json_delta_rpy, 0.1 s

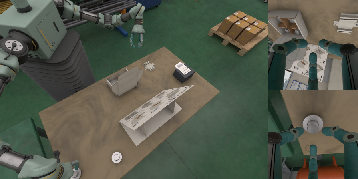R 372 -680 70, 5 -7 -100, 99 13 4, 45, tips 0 -31 146, 26 15 146, -26 15 146. L 599 180 187, 7 -58 -81, 40 76 -51, 28, tips 0 22 146, 19 -11 146, -19 -11 147. Base. Camera 651 -609 846, -3 52 -85, 99 13 4

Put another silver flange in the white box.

{"right": {"position": {"x": 0.0, "y": -0.2, "z": -7.7}, "grip": 0.34}}
